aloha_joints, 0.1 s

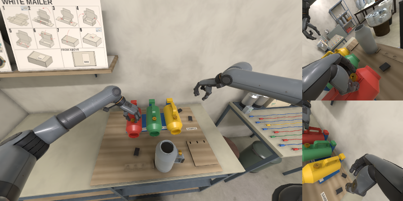R joints 63 97 -65 111 96 -44 7, 591 -343 335, 0 1 -100, 91 42 0, 32, tips 17 23 124, 26 71 124, 6 71 125, -13 40 67. L joints 52 45 -49 91 98 -75 -58, 557 77 193, 0 1 -100, 23 97 1, 28, tips 17 -24 124, 25 -68 125, 6 -69 125, -13 -40 64. Torso joints 780. Base. Head -5 41. Camera 134 -6 723, 75 -7 -66, -9 -100 0
[0.905, 0.777, -0.862, 1.583, 1.703, -1.307, -1.011, 0.29, 0.017, -0.024, 0.124, 0.025, -0.068, 0.125, 0.006, -0.069, 0.125, -0.013, -0.040, 0.064, 1.091, 1.686, -1.132, 1.946, 1.673, -0.774, 0.119, 0.33, 0.017, 0.023, 0.124, 0.026, 0.071, 0.124, 0.006, 0.071, 0.125, -0.013, 0.040, 0.067, 0.780, 0.000, 0.000, 0.000, -0.086, 0.721]

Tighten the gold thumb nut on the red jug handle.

[0.796, 0.890, -0.877, 1.823, 1.429, -1.046, -0.442, 0.24, 0.017, -0.028, 0.124, 0.025, -0.064, 0.125, 0.006, -0.065, 0.125, -0.013, -0.040, 0.067, 1.091, 1.686, -1.133, 1.943, 1.675, -0.774, 0.115, 0.33, 0.018, 0.022, 0.123, 0.026, 0.071, 0.124, 0.006, 0.071, 0.125, -0.013, 0.040, 0.067, 0.780, 0.000, 0.000, 0.000, -0.085, 0.721]
